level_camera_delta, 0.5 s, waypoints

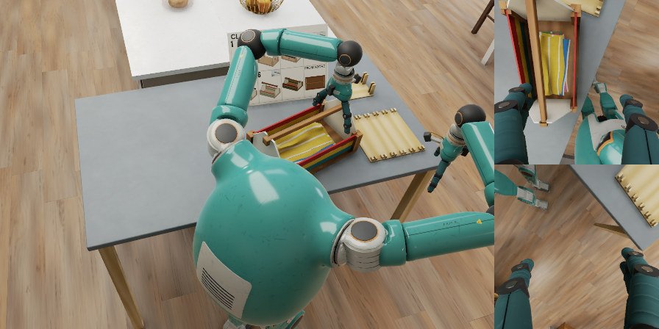R 634 1001 828, 2 100 4, 45 -4 89, 126, tips 0 -75 146, 12 74 147, -12 74 147. L 320 945 999, 0 100 -1, 53 -1 -85, 126, tips 0 75 146, 12 -74 146, -12 -74 146. Base. Camera 2090, 4 77 64, 100 -5 0

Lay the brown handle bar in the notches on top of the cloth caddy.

R500500500t500499500i500500500m500500500 L506495489500500500500t500501500i500500500m500500500 B500500500
